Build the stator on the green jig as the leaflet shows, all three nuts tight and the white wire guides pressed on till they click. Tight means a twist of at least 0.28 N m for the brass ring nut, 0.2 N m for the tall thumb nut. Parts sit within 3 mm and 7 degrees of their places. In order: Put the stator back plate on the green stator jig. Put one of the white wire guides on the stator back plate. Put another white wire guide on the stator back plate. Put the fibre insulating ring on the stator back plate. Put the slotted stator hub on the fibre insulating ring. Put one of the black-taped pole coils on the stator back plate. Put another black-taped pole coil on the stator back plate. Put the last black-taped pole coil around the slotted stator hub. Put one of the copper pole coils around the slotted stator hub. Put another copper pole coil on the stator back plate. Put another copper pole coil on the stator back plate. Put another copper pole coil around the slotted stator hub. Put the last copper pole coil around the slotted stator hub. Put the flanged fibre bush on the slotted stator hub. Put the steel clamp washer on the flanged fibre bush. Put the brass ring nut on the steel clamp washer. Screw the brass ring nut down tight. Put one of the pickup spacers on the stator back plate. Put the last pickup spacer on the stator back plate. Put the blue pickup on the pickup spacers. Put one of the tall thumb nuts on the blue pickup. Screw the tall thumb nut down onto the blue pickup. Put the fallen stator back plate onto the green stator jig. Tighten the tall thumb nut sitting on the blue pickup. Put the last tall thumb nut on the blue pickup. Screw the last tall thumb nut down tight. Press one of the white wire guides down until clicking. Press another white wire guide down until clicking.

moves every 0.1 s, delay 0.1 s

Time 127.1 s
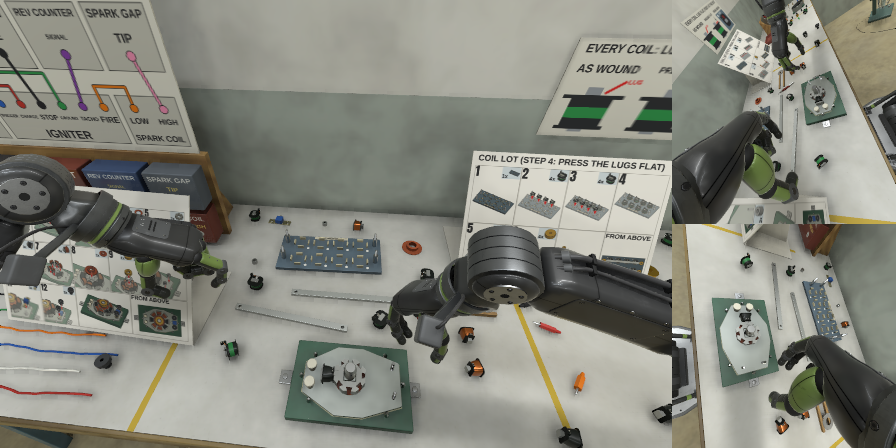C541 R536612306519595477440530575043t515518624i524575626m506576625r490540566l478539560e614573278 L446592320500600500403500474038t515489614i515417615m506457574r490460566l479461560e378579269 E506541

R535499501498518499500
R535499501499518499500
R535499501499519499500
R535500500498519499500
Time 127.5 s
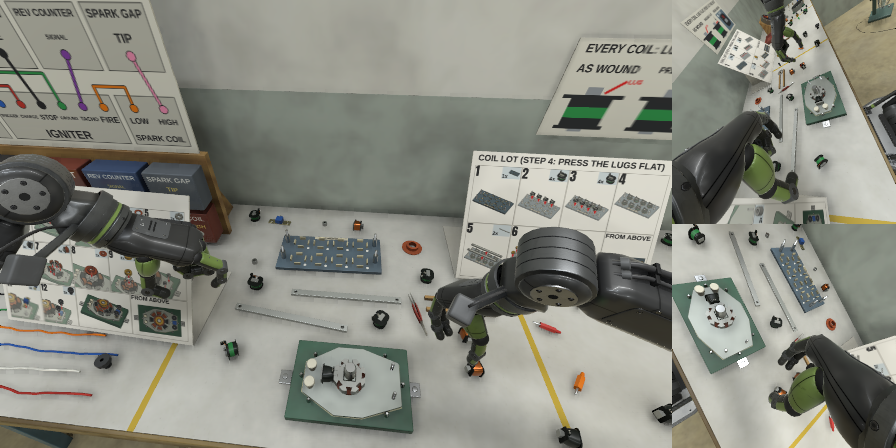C541 R551612307512595470465532588044t515517624i524576626m506576625r490540566l478539560e623570267 L446592320500600500403500474038t515489614i515417615m506457574r490460566l479461560e378579269 E506541

R535499499498518499500
R535499497498518500500
R535499496498519500500
R535499495498519500500
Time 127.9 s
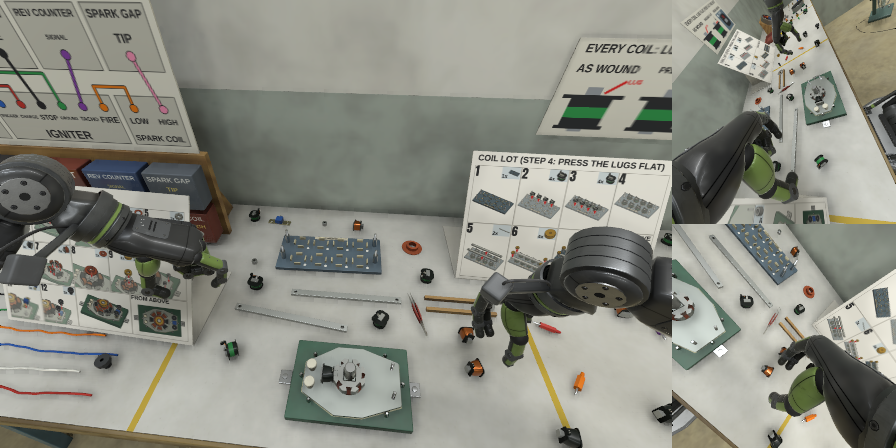C541 R566612306503594465491535593044t515517624i524576626m506576625r490540566l478539560e629567255 L446592320500600500403500474038t515489614i515417615m506457574r490460566l479461560e378579269 E506541

R535499493498518500500
R534500492498518500500
R534499492498519500500
R534499492499519500500
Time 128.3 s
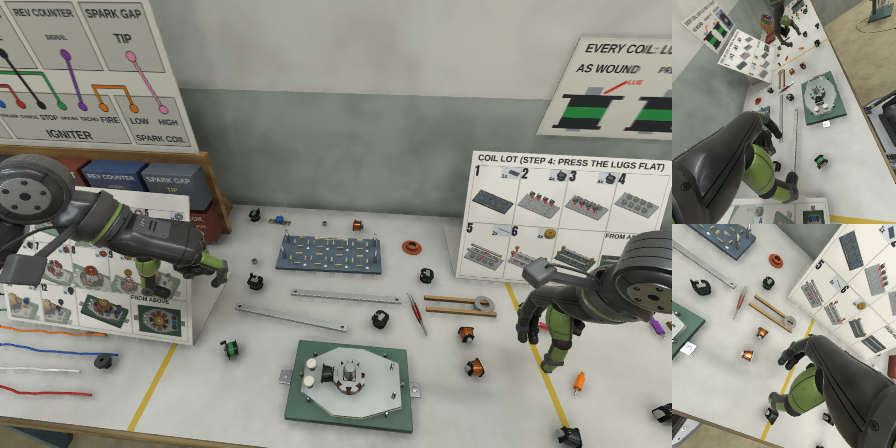C541 R581612304492592463518538591044t515517624i524576626m506576625r490540566l478539560e633562243 L446592320500600500403500474038t515489614i515417615m506457574r490460566l479461560e378579269 E506541

R534499491499518500500
R534499491498518501500
R534499491498518501500
R534499491498519501500
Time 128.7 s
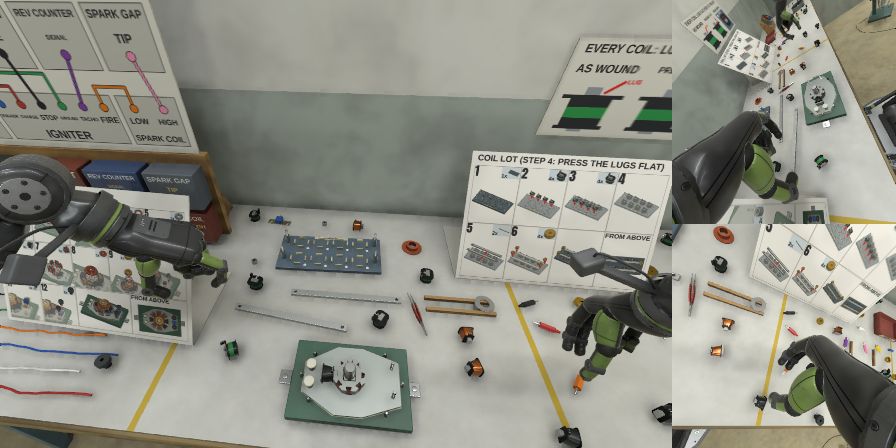C541 R596612300481591464543541581044t515517624i524576626m506576625r490540566l478539560e635557232 L446592320500600500403500474038t515489614i515417615m506457574r490460566l479461560e378579269 E506541

R533499491499519501500
R534499491499518501500
R534499491499518501500
R534499491499519501500
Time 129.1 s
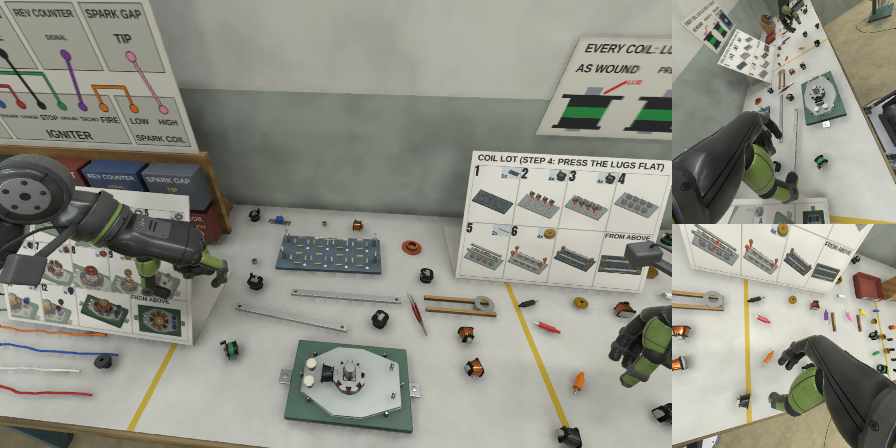C541 R610612297469590469563543564044t515517624i524576626m506576625r490540566l478539560e635552223 L446592320500600500403500474038t515489614i515417615m506457574r490460566l479461560e378579269 E506541

R533499491499519501500
R533500491499518501500
R533501490499518501500e499498490
R533504490499519502500
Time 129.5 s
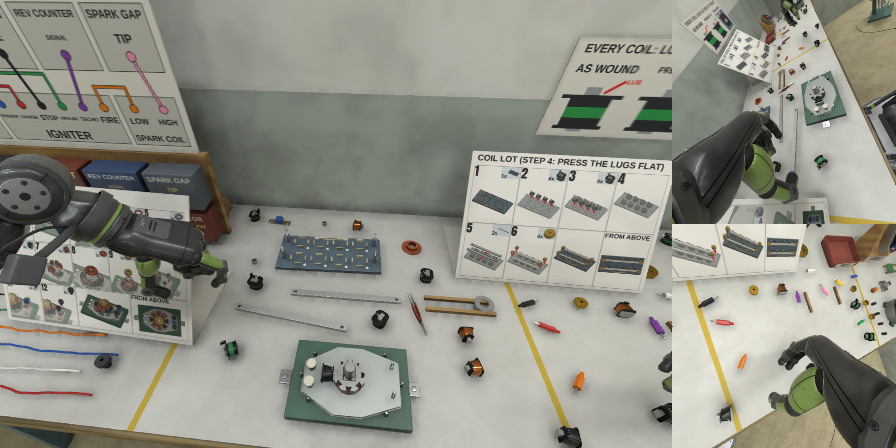C541 R625612293460589478578546543044t515517624i524576626m506576625r490540566l478539560e634548217 L446592320500600500403500474038t515489614i515417615m506457574r490460566l479461560e378579269 E506541

R531509492499519502500
R525518492499518501500
R519524494500519501500
R512526496500517501500
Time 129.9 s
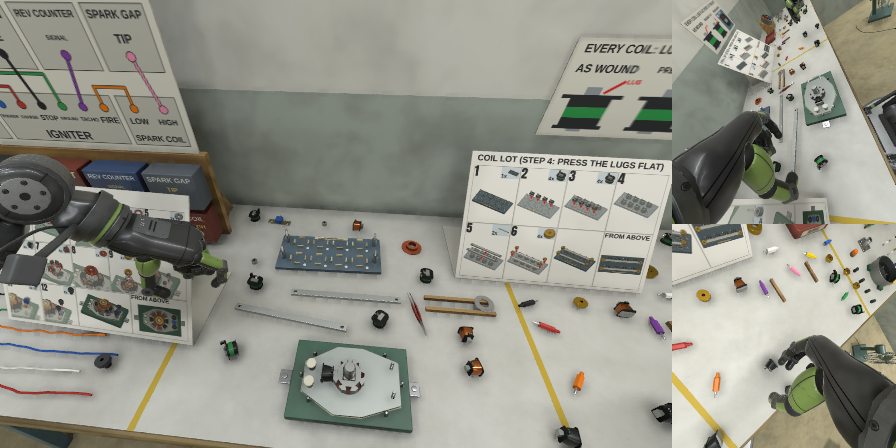C541 R638617290453588489586548518044t515517624i524576626m506576625r490540566l478539560e634548215 L446592320500600500403500474038t515489614i515417615m506457574r490460566l479461560e378579269 E506541

R505523498500514501500
R501515499500509501500
R500506499500504500500
hold
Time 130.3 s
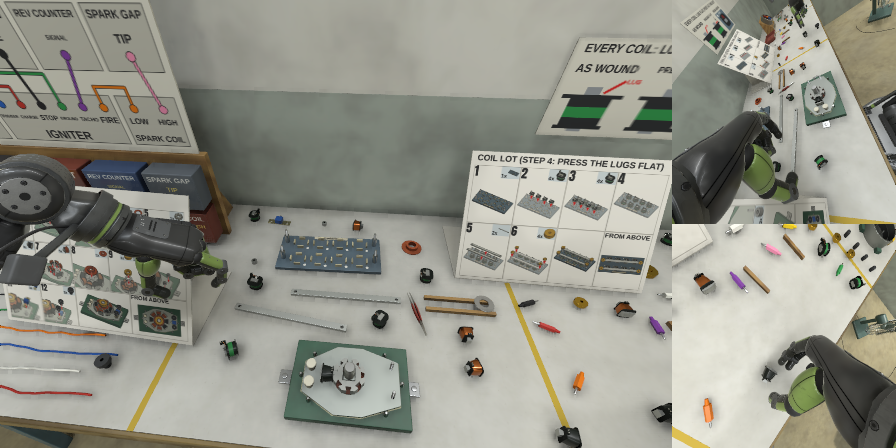C541 R641627289450586500586550500044t515517624i524576626m506576625r490540566l478539560e634549216 L446592320500600500403500474038t515489614i515417615m506457574r490460566l479461560e377579269 E506541

hold
hold
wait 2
R498499501
hold
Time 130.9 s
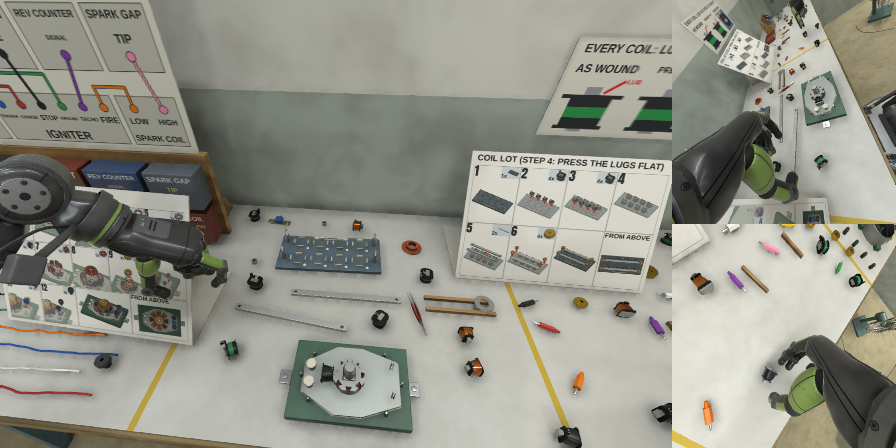C541 R641627289450587500587550499044t515517624i524576626m506576625r490540566l478539560e634549216 L446592320500600500403500474038t515489614i515417615m506457574r490460566l479461560e378579269 E506541

hold
hold
R496503502
R494508505
R495513504500499500500
